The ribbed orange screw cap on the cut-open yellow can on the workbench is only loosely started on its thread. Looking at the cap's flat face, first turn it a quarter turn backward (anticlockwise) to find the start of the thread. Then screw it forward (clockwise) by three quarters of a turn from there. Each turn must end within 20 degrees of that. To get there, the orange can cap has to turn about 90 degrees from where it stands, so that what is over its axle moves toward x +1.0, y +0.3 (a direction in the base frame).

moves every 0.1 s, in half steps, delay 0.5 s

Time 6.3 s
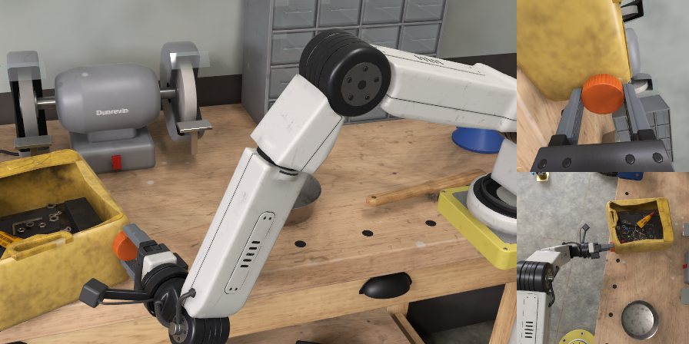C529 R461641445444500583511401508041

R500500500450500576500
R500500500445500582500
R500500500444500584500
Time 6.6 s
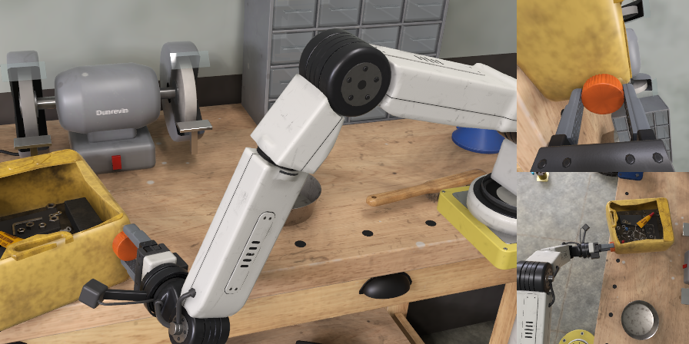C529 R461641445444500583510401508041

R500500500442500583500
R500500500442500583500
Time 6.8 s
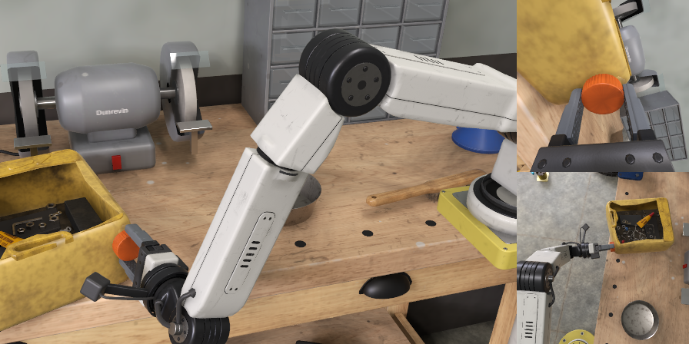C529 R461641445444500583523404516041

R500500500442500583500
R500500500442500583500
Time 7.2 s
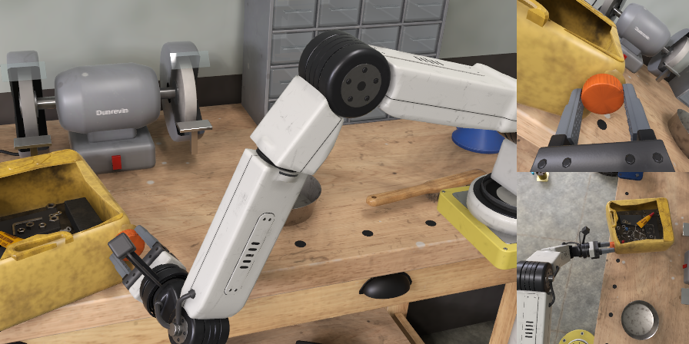C529 R461641445444500583568443546041

R500500500442500583500
R500500500442498583500
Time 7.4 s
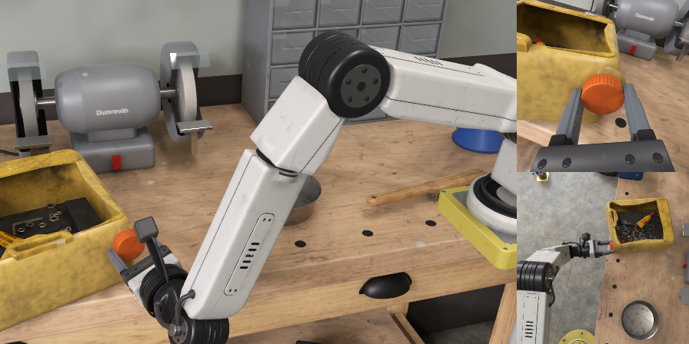C529 R461641445444500583580475554041

R502500501442498583500
R500500500442498583500
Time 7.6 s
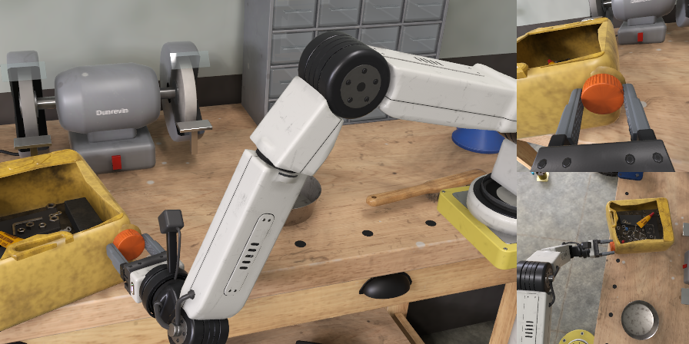C529 R461641445444500583582511556041

R500500500442500583500
R500500500444500584500
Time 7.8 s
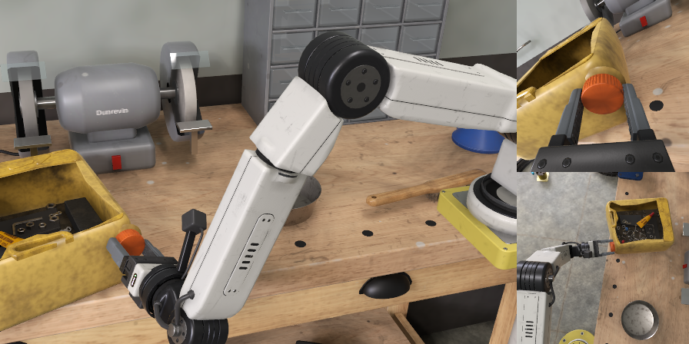C529 R461641445444500583573546550041

R500500500444500584500
R500500500444500584500
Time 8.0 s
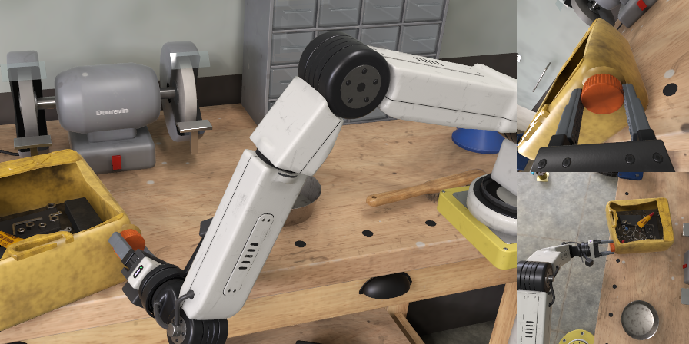C529 R461641445444500583555575537041

R500502500443500585500
R500502500443500585500
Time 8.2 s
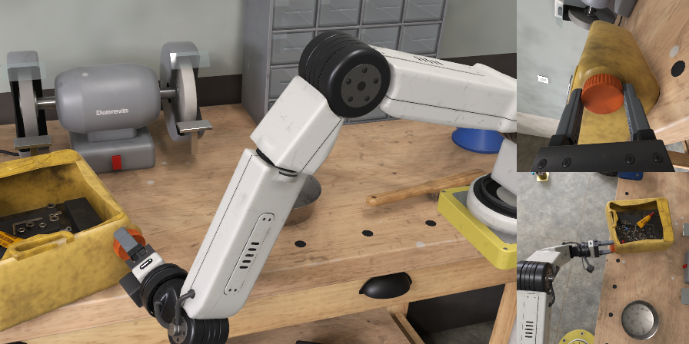C529 R461641445444500583530593520041

R500502500444500584500
R500502500444500584500
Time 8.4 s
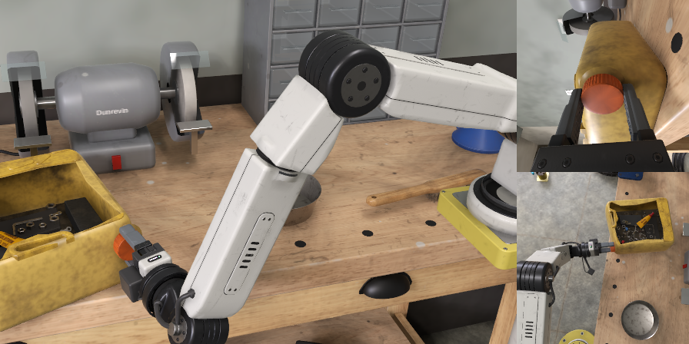C529 R461641445444500583501600500041

R500502500444500584500
R500502500445500582500
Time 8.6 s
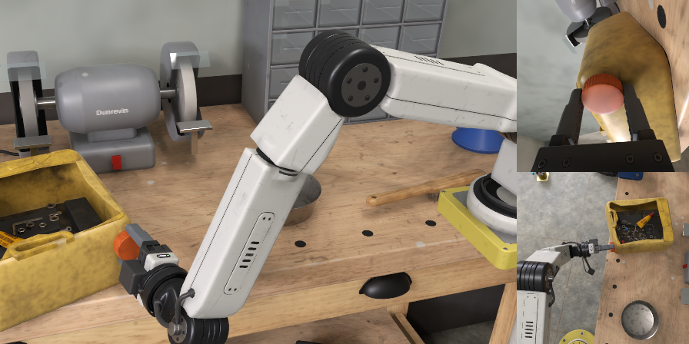C529 R461641445444500583471594480041

R498502499455500567500
R498502499469500547500
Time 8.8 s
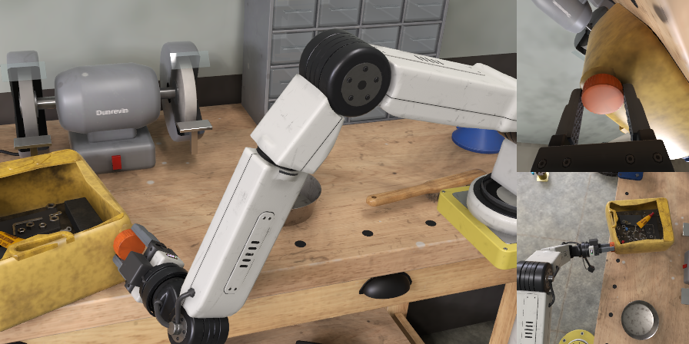C529 R461641445444500583445575463041

R498502499485500526500
hold
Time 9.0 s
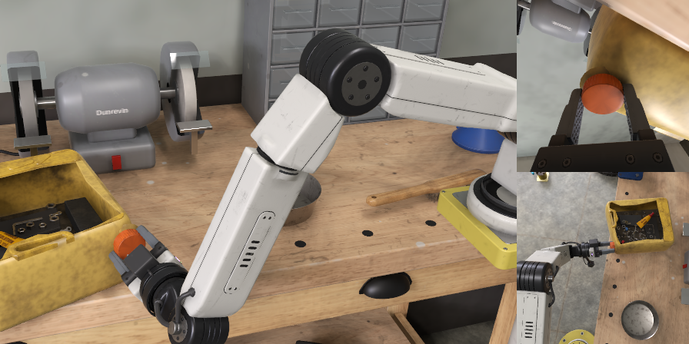C529 R461641445444501583427547450041

hold
R500500500500500500500
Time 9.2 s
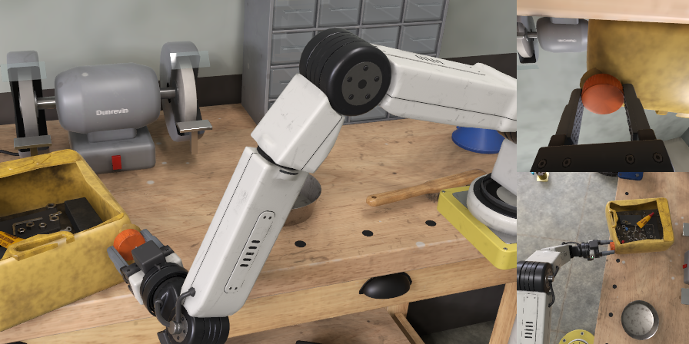C529 R461641446444501583418513444041

hold
hold
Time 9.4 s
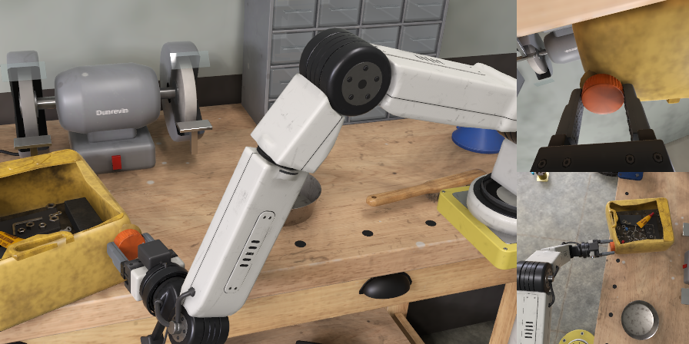C529 R461641445444501583417491444041

hold
R500500500500500500514
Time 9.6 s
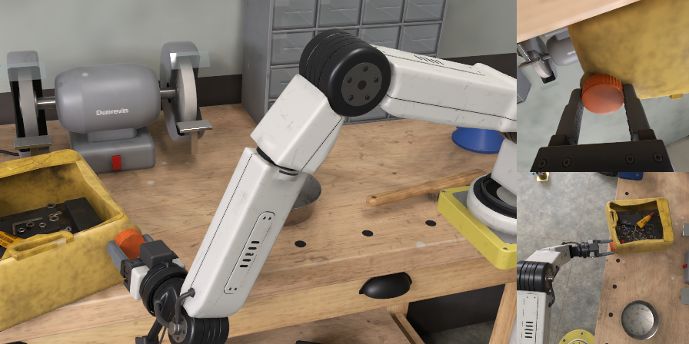C529 R461641445444500583418487445041

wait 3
R500500500500500500513
R505500491
R513502480499500502500
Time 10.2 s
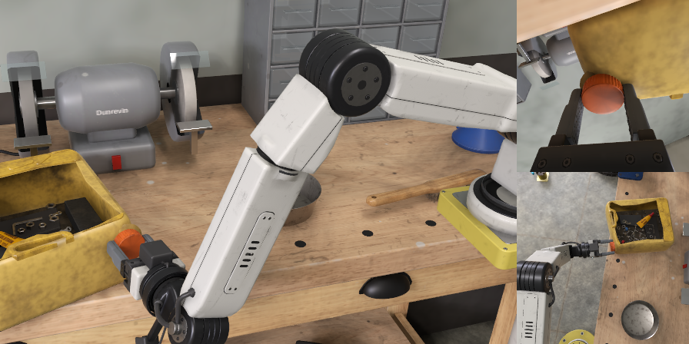C529 R461641445444500583418487445049

R529502456
R544502435
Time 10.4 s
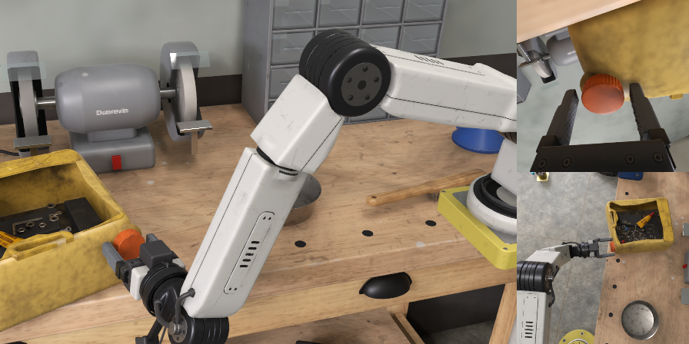C529 R461641446444500583418487445055

R551500427
R547500434
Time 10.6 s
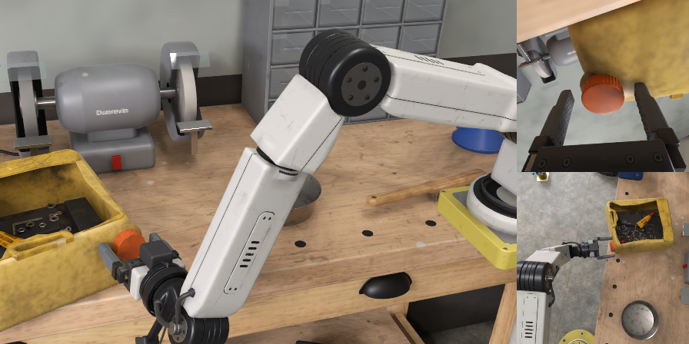C529 R461641446444500583418487445068

R532500456
R513500480
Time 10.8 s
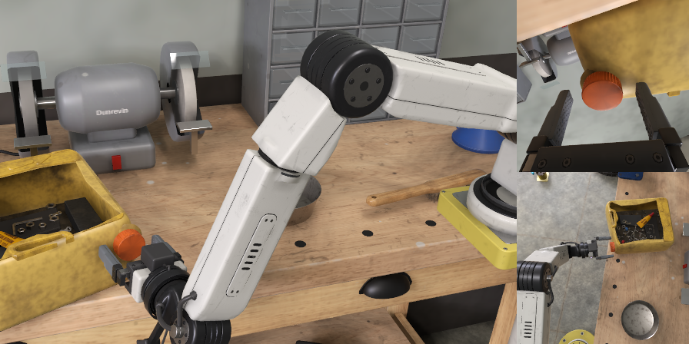C529 R462641443444500583418486445068

hold
R500500500
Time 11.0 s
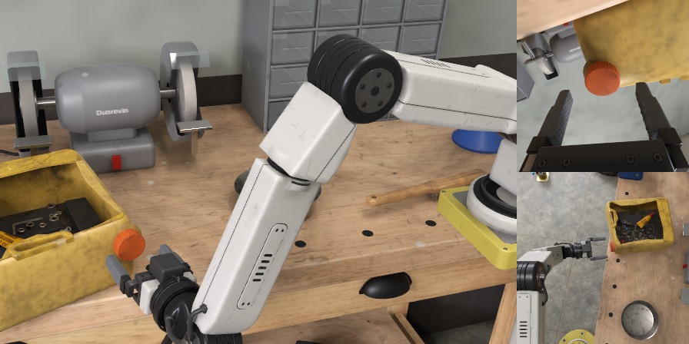C529 R467641437444500583418486445068

hold
hold
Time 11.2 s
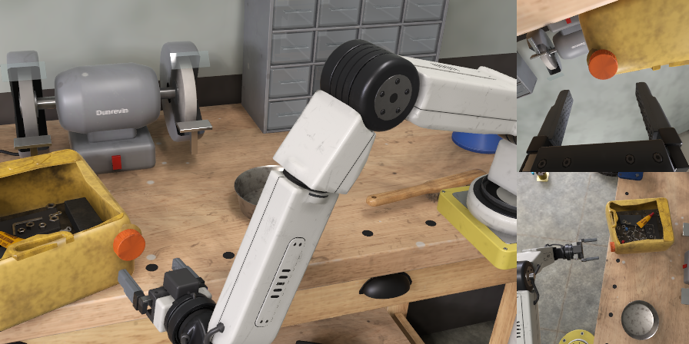C529 R472641430444500583418486444068

hold
hold
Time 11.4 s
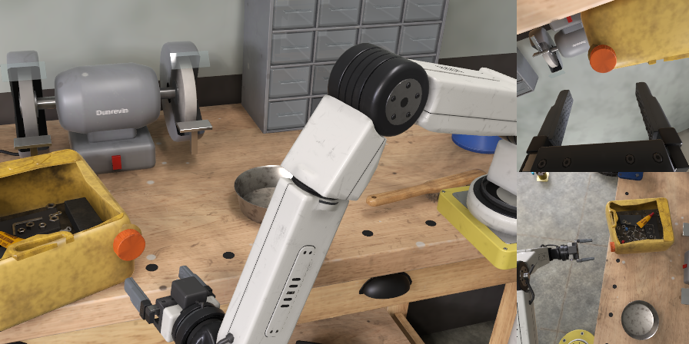C529 R474641427444500583418486445068

hold
hold
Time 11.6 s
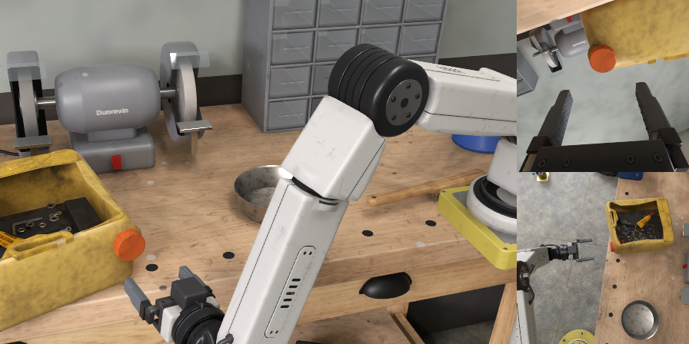C529 R474641427444500583418486445068

hold
hold
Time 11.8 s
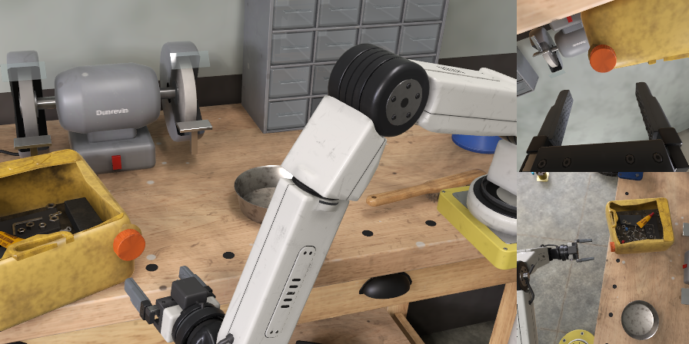C529 R474641427444500583418486445068

hold
hold
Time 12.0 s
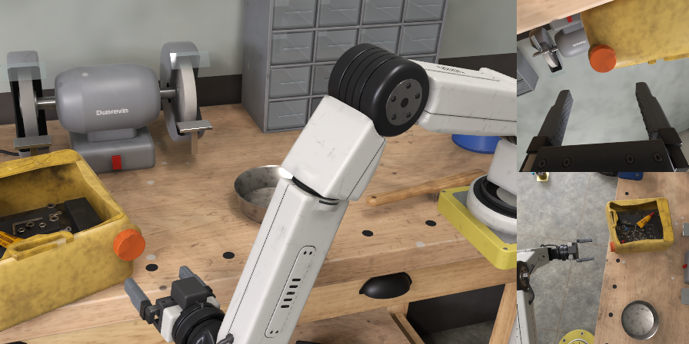C529 R474641427444500583418486445068

hold
hold
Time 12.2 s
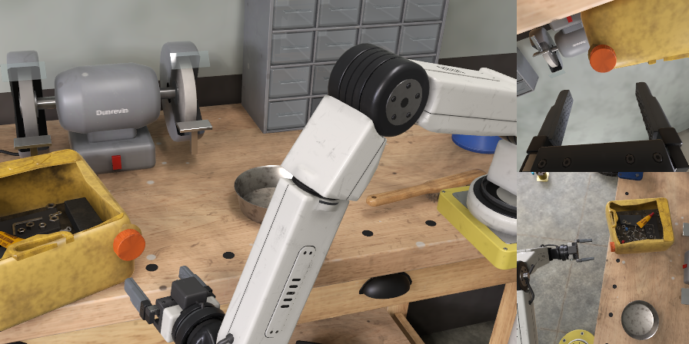C529 R474641427444500583418486445068

done
